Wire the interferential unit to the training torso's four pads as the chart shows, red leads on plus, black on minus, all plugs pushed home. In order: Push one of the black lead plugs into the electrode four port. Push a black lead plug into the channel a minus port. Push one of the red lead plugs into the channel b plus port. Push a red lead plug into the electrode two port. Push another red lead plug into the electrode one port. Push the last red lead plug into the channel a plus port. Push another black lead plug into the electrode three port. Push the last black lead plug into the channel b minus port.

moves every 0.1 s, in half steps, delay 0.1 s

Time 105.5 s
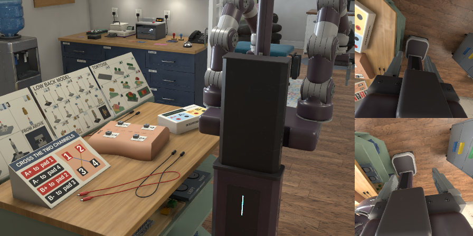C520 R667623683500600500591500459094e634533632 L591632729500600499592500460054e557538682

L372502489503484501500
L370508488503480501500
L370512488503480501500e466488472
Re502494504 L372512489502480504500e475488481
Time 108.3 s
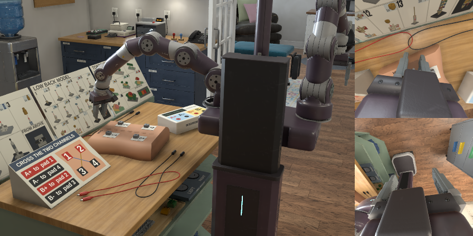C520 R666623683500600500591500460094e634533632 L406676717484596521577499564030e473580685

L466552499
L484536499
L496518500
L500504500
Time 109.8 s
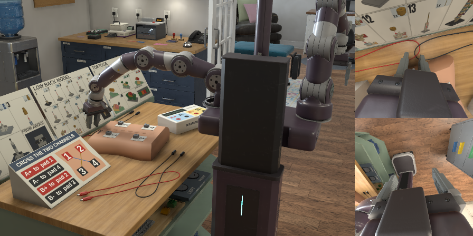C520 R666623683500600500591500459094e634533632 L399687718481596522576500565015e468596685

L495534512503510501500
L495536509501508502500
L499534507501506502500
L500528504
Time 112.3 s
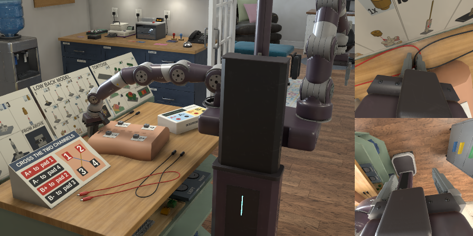C520 R666623683500600500591500459094e634533632 L398701720482595525580499560014e466613686

hold
hold
hold
L502472499
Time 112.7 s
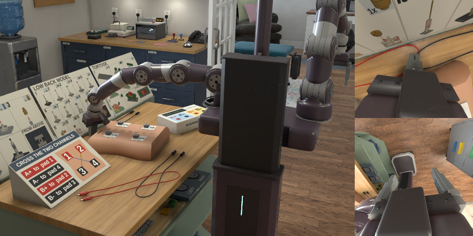C520 R666623683500600500591500459094e634533632 L398701720482595525580499560002e466613686

L502438499
L502402499499502503500
L504378498499502503500
L504362498500500504500
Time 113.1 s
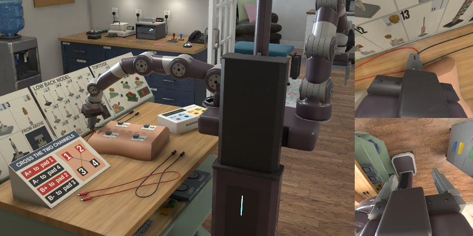C520 R666623683500600500591500459094e634533632 L398687720481595525580501559002e467602686

L504356498501500506500
L504360498502502508500
L504372498503502510500
L502378499503500512500
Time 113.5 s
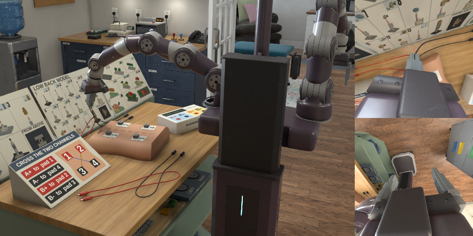C520 R666623683500600500591500459094e634533632 L398658720475593526581505559002e472580684

L503384501503500512500
L504390500504500513500
L504400498505498515500
L502408499505498515500
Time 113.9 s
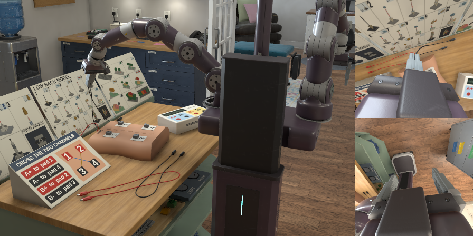C520 R666623683500600500591500459094e634533632 L398634720466589529579511560002e480566681

L503418501503498514500
L509430509504500513500
L515440522505502511500
L526450536504504509500
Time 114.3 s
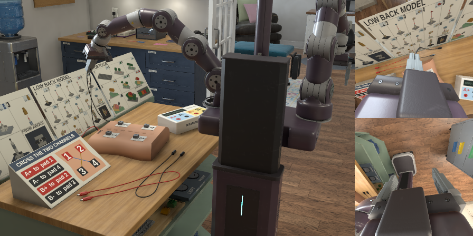C520 R666623683500600500591500459094e634533632 L399618721456584531577517561002e487557680

L534460548503508507500
L541466558504510505500
L545466565506512504500
L545456565506512504500
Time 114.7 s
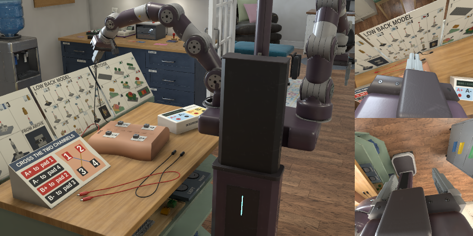C520 R666623683500600500591500459094e634533632 L406610732454581536580519557002e494551682

L542440560507512505500
L534428548508510507500
L526426536509508509500
L516452519505504506500
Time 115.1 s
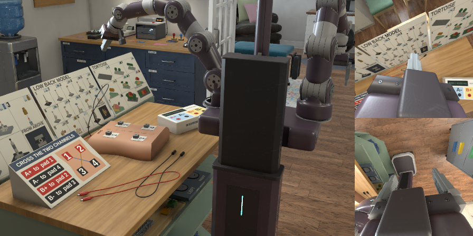C520 R666623683500600500591500460094e634533632 L414597744453577544583521552000e500548684

hold
hold
L502498499
hold
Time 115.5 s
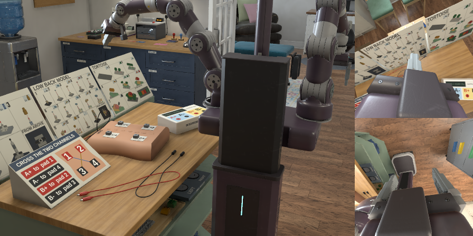C520 R666623683500600500591500460094e634533632 L415593746453575545583522551000e502546684

hold
hold
L501498497
hold
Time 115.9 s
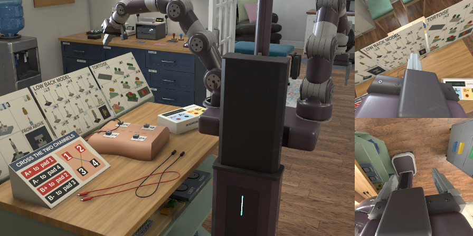C520 R666623683500600500591500459094e634533632 L415593746453575545583522551000e502546684

L501498497500500500530
L504496494
L505496488498500501500
L513520467486508503500
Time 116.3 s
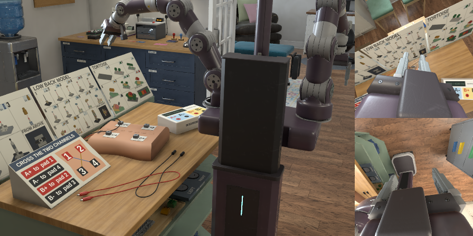C520 R666623683500600500591500460094e634533632 L415593745453576545583522551030e502546684

L519552444471520505500
L523574433461528506500
L523584433455532504500
L522586436456536501500
